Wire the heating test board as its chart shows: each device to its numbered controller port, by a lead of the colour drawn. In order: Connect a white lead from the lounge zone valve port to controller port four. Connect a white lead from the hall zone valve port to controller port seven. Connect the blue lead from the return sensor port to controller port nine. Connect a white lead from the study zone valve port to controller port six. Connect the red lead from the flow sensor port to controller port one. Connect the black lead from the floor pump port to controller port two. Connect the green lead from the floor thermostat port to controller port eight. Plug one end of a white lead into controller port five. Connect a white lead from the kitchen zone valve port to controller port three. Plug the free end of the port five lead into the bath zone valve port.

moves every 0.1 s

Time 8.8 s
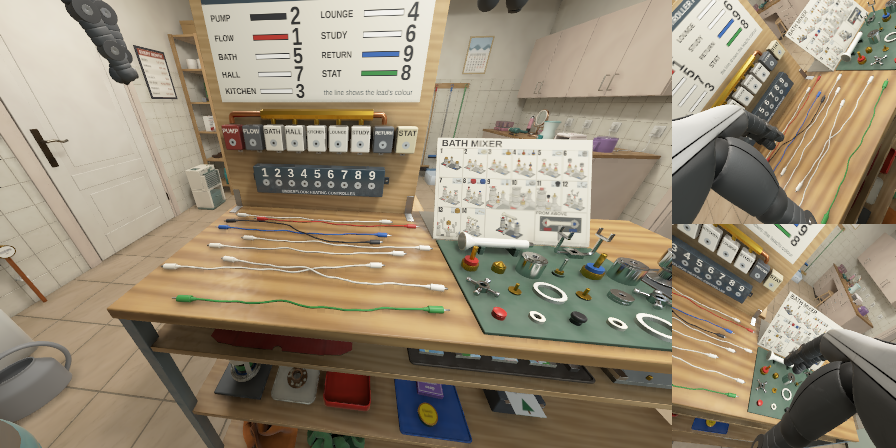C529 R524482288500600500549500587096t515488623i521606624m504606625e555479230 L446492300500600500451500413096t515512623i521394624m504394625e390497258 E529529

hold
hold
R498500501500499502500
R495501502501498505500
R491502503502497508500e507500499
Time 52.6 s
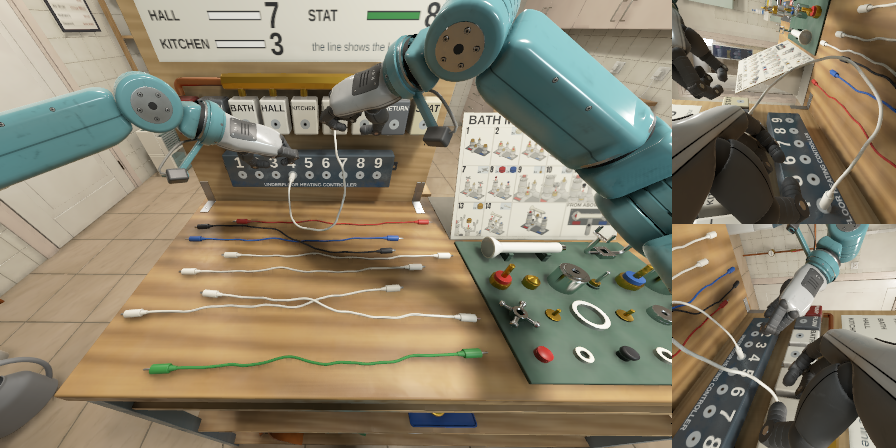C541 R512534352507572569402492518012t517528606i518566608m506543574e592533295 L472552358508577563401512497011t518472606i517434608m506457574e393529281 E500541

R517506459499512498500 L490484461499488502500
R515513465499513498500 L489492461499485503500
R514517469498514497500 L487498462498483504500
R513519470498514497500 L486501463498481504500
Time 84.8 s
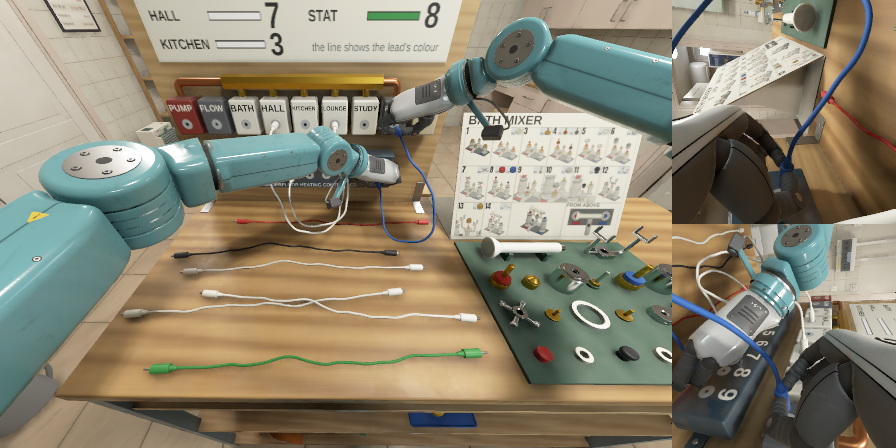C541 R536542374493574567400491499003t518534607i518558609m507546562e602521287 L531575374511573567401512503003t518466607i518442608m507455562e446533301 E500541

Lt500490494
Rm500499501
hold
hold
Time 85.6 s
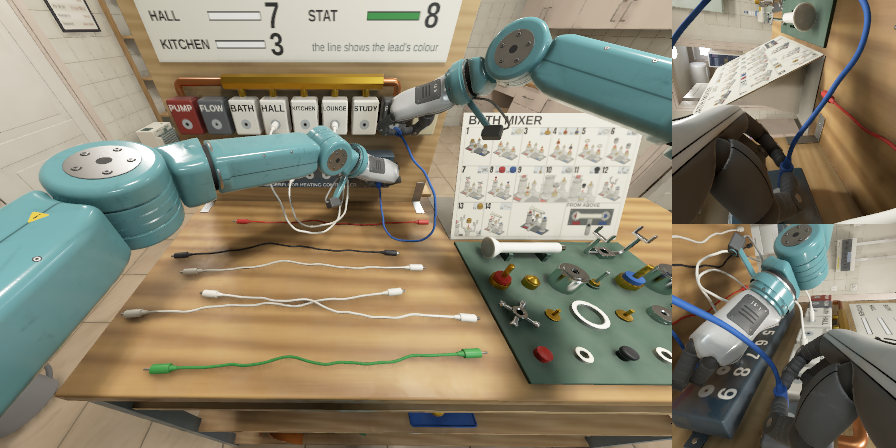C541 R536542375493573567400491499002t518534606i521557609m507545562e602521287 L531575374511573568401512503003t518466607i518442608m507455562e446533301 E500541

R500499505 L500500504
R501499506502501500500e497498502 L499499505502500500500
R500499506e497497501 L499499505
R500499505 L499499505
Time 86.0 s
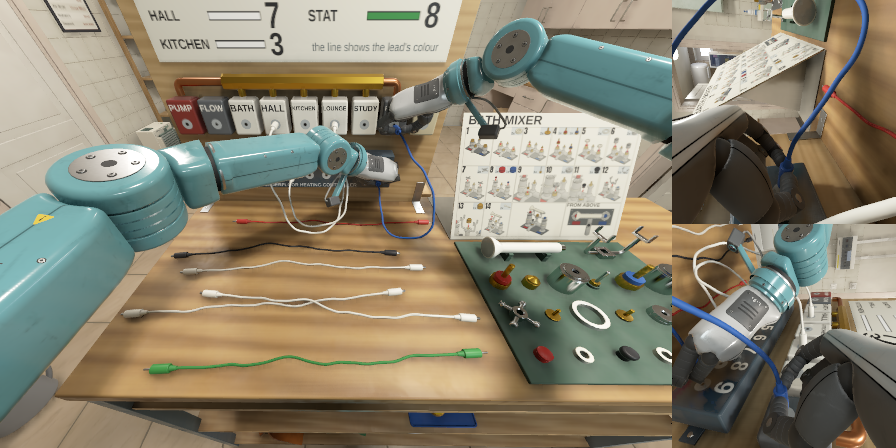C541 R536542377494572569400491500002t518534606i521557609m507545562e601520288 L531574376511571569401512503003t518466607i518442608m507455562e446534301 E500541

R500500505 L500500505
R501500505 L500500505
R500501504t502511494i500488492 L499500505t500487493i503512492m500500501
R500501504t502510495i500489493 L499500505t500485492i503514491
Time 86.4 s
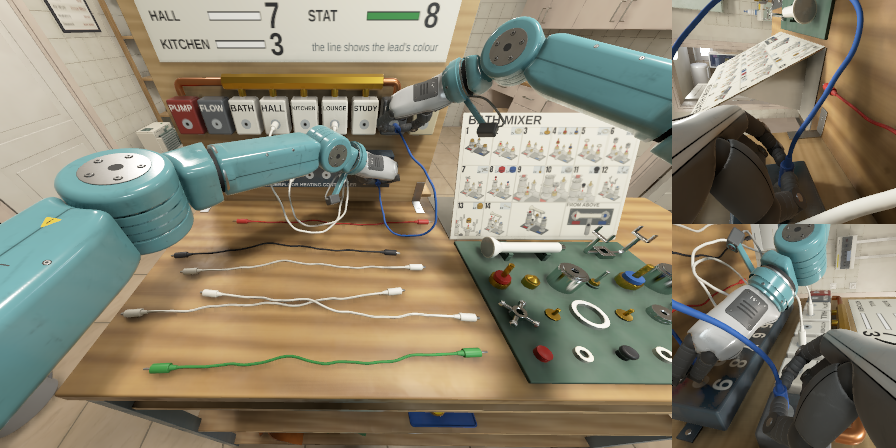C541 R536541379494572569400491500002t518534606i521557609m507545562e600521289 L531574377511572569401512503003t519466606i520442608m507455562e448535301 E500541

Rt502511494i500488492 Lt500483491i502515490
Rt501514493i500487491 Lt501488494i499512493
Rt501516492i501485490 L499500502
Rt502518490i502483488 L499500502t502486493i501514491
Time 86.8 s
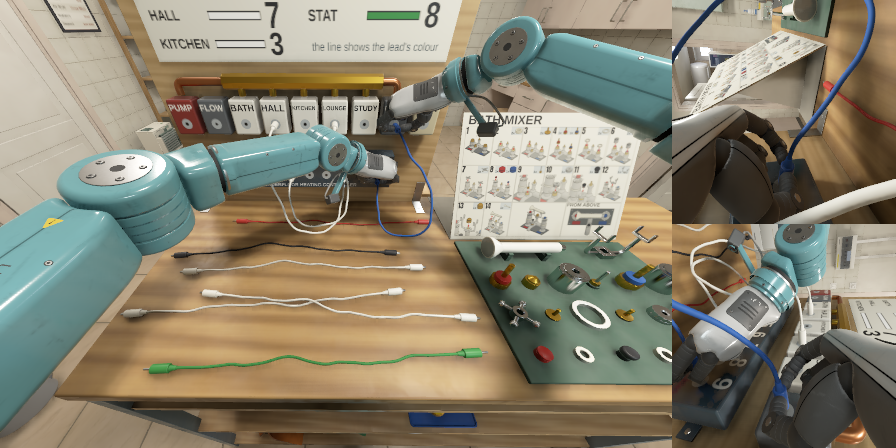C541 R536541379494572569400491500002t519534606i521557608m507545562e600521289 L531574378511571569401512503002t517466606i522442608m507455562e448536301 E500541

Rt502520489i501481486 Lt502484491i500516489
Rt503522487i504480485 Lt502482490i500517488
Lt504480488i502519486
Ri504480485 Lt504479487i503520485
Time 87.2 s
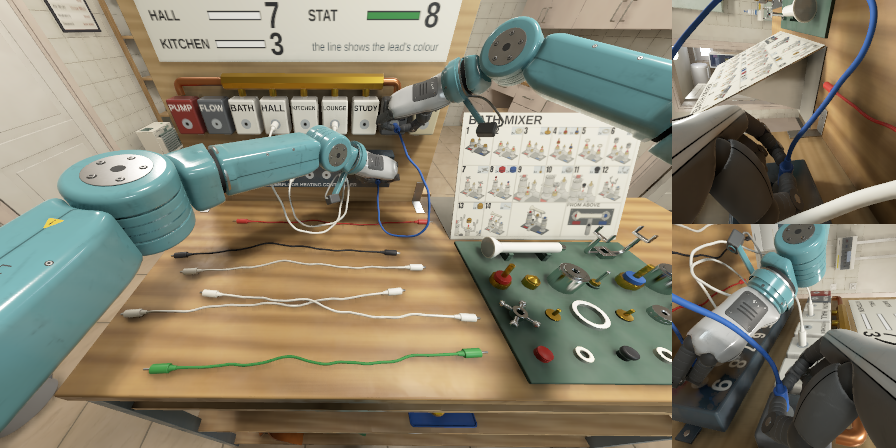C541 R536541379493572569400491499003t519533607i518557608m507545562e599521289 L531574378511572569401512504002t517466607i519442608m507455562e448536301 E500541

hold
hold
hold
hold
L500500502
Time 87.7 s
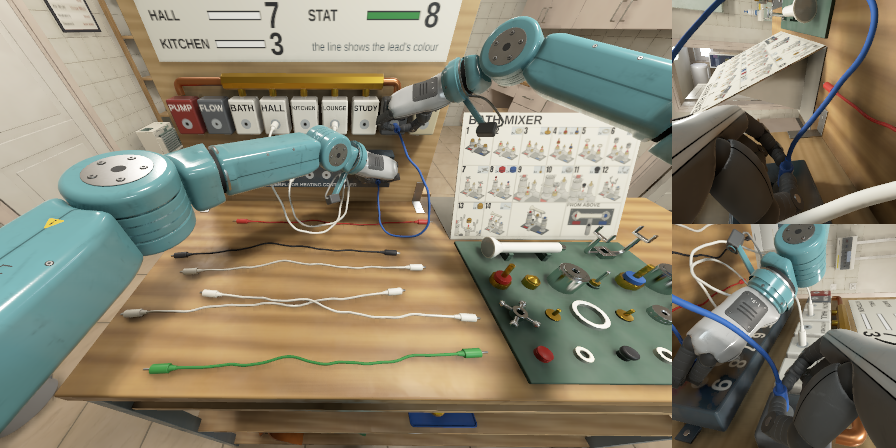C541 R536541379493572569400491499003t519533607i519557608m507545562e599521289 L531574378511572569401512504003t517466607i519442608m507455562e448536301 E500541

R502501503 L501500503
R502501505 L500500505
R502501507 L498501507
R502502509 L497501508
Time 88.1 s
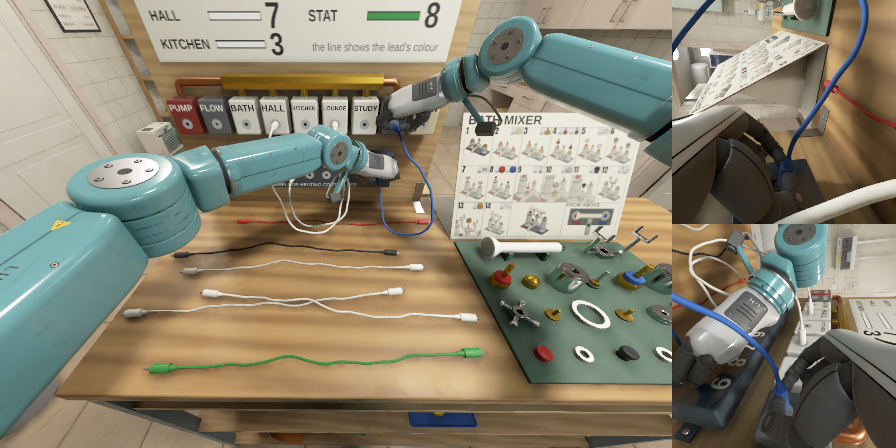C541 R536541380493572569400491499003t520533607i519557608m507545562e599521290 L531574379511572569401512504003t518466607i519442608m507455562e449537301 E500541

R503503508 L497501508
R503503507
R503503507
hold
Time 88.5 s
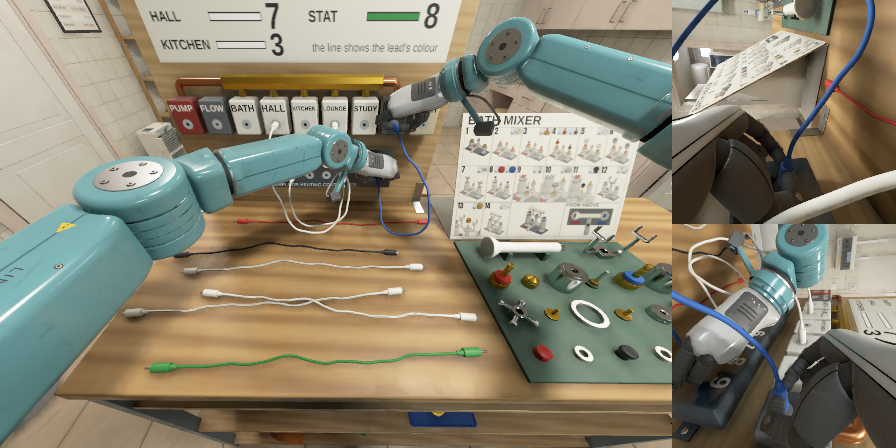C541 R536541381493572569400491499003t520533607i519557608m507545562e598522291 L531574380512572569401512504003t519466607i519442607m507455562e450538301 E500541

hold
hold
R504503507 L497502507
R504503508t500522486i504480487 L497501509
R505503510 L497501511
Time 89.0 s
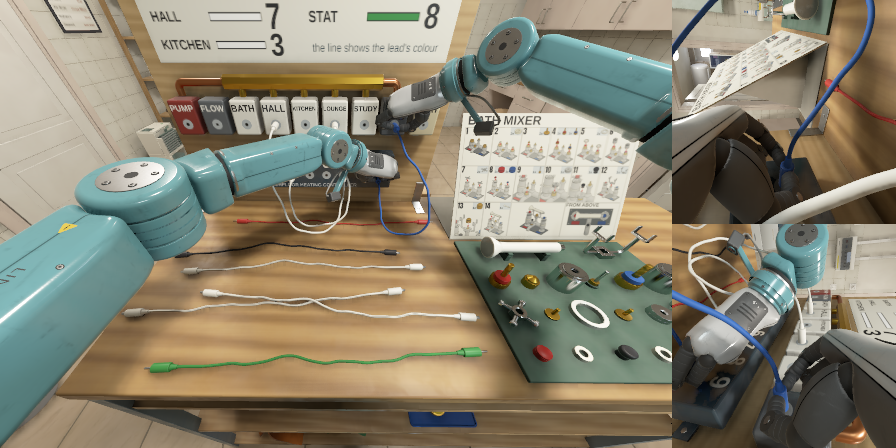C541 R536541381493572569400492499003t520533607i519557608m507545562e598522291 L532574380512571569401512504003t520466607i519442607m507455562e451538301 E500541

R505504512 L496502513t501478486i504519487
R504504512 L496503513
hold
hold
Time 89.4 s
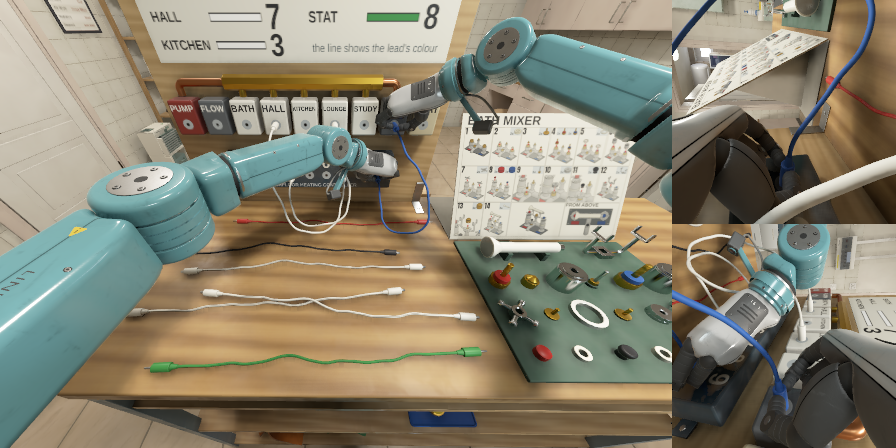C541 R536541382493572569400491499003t520533607i519557608m507545562e596522292 L532574382512572569401512504003t521467607i519443607m507455562e453539301 E500541

hold
hold
hold
hold
Rt500518489i503483489 L496502508t499481489i503516491
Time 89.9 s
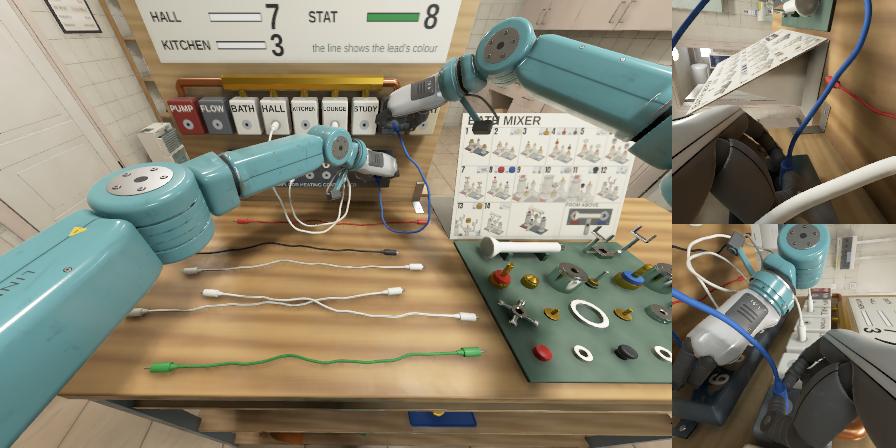C541 R536541382493572569400491499003t520533607i519557608m507545562e596522292 L532574382512572569401512504003t521467607i519443607m507455562e453539301 E500541

Rt500507497i501493497 Lt499493496i501507497
R503503507t500499500i499500500 L496502507t500501500i499500500
R503503506i500501500 L497502506i500499500
R502502503500500500500t500497500i500502500 L498501503t500503501i500499500
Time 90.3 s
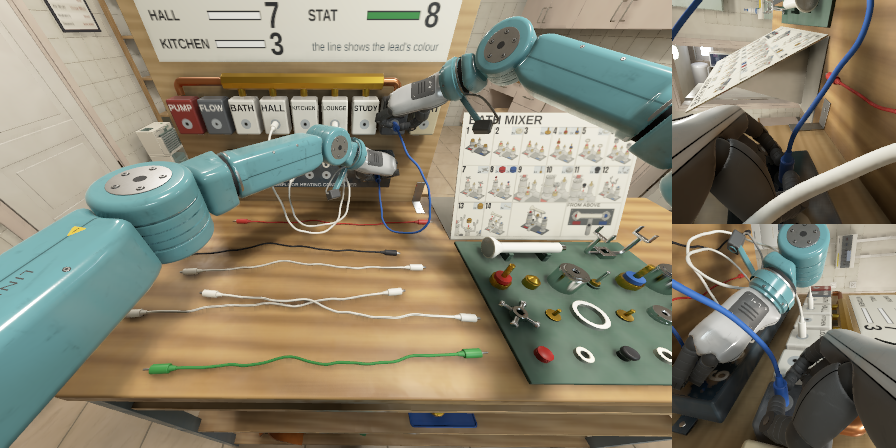C541 R536542383493572569400491499004t521533607i518559608m507545562e596522291 L531574382511571569401512504005t521467607i518441607m507455562e453539300 E500541

R501501499t500497501i500502500 Li500499499
R500499498t500497500 L500500498500501500500t500502500
R499499498t499500500 L501500498
R499497497t500501500 L501498496
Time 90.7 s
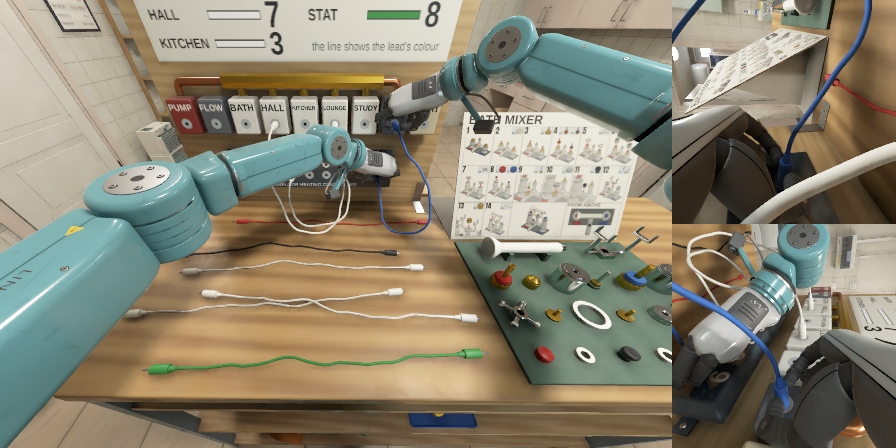C541 R536541382493572569400491499008t520530607i518561608m507545562e597522290 L531574382512571569401512504007t521469607i518440606m507455562e452539300 E500541

R499495495t499501500i500501500m500499503 L501495495
R500493492t499501500m500499506 L500492492t499499500i500500501m500501503
R501491488t498499499i500503499 L499488489t498502500i499496501m500501506e489482500
R506489478500503499500t498497499i499505499m499500506 L498481482500499500500t497503500i499495501
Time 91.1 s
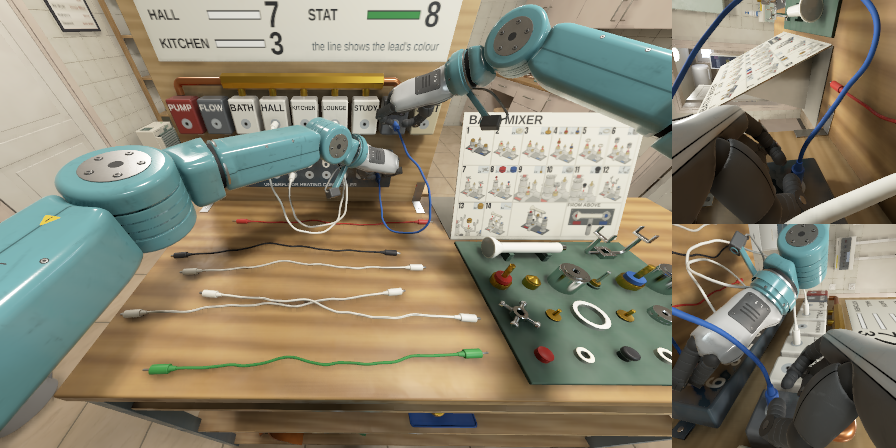C541 R537538378494572569400492500008t519531606i518563608m507544568e599520289 L531570378512571569401512504008t520470607i518438607m507456566e449535300 E500541

R511489468500506499500t498497500m499500506 L497474473500497500500m500500506
R516491457500509500500e534480467 L496469464499496500500m499500506
R518493451499511501500m500500503e535479461 L494466460499496500500i500499500
R519494449499512500500m500500502 L492467459499495500500m500501503
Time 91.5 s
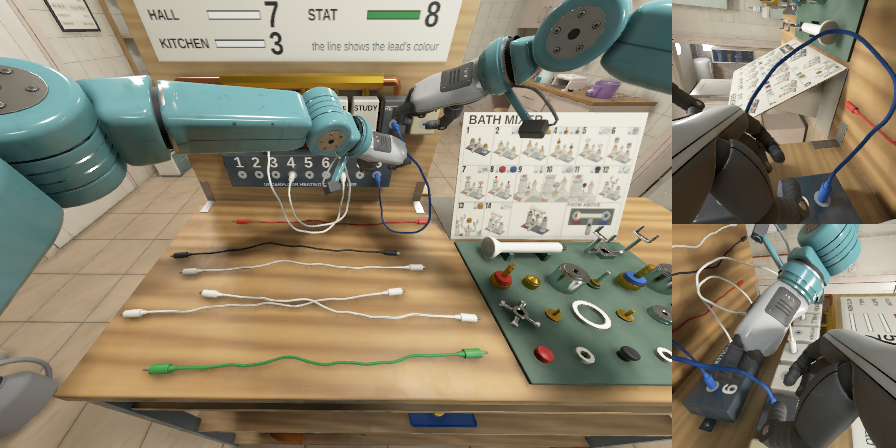C541 R544534360503572570401492513012t517528607i517567608m506544573e612513276 L529557363508571570401512499012t518472607i517434608m506456573e440517297 E500541

R517496451499512500500 L490470460499493500500
R513504458499513500500i500499500 L482483464499490500500m500500501
R508513467499514500500 L472495468499487501500
R502520474499515499500 L463508473499484501500
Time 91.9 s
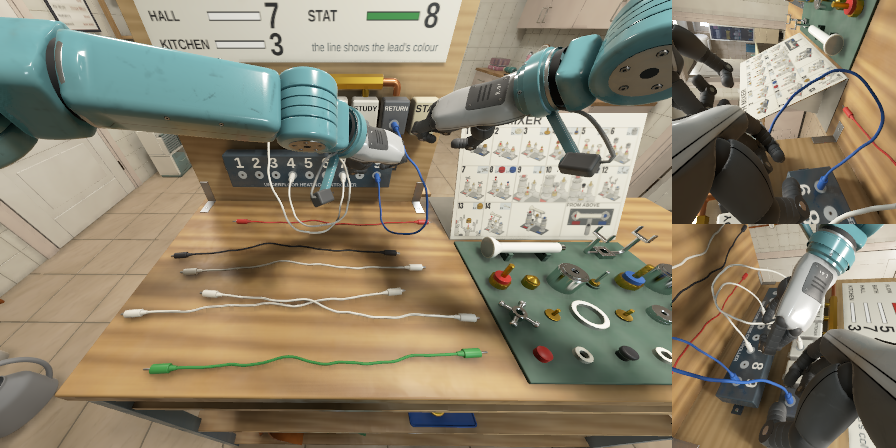C541 R549536345515572568405492529012t517528607i517566608m506543574e621511264 L521551350499571570402511487012t518472607i518434608m506457574e430506292 E500541

R499524479499516499500 L458516475499481501500
R498526481499517499500e496495503 L455520476500480501500
R499527481500517499500e493494506 L454520476500480501500
R499526481500517500500 L454520477499480501500
